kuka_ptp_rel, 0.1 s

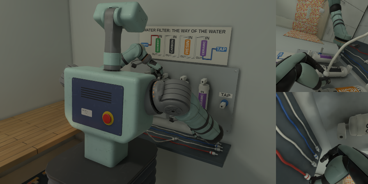R joints 46 28 -49 90 56 -140 108, 509 -217 869, -19 -50 -85, 94 -35 0, 27, tips 12 12 104, 13 67 106, 5 36 62. L joints 69 40 -30 99 104 -90 -10, 530 50 1154, 45 -8 -89, 2 100 -8, 2, tips 13 -30 104, 13 -51 105, 6 -38 53. Torso joints 289. Camera -618 -493 1433, 82 49 -28, 52 -86 1

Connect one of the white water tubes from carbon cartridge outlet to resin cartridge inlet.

R: PTP_REL {A1 -0.03, A2 -0.01, A3 0.03, A4 0.06, A5 0.02, A6 -0.09, A7 0.05}
R: GRIP(26.8)
L: PTP_REL {A1 0.19, A2 -0.30, A3 0.06, A4 -0.98, A5 0.07, A6 0.13, A7 -0.73}
L: GRIP(0.0)
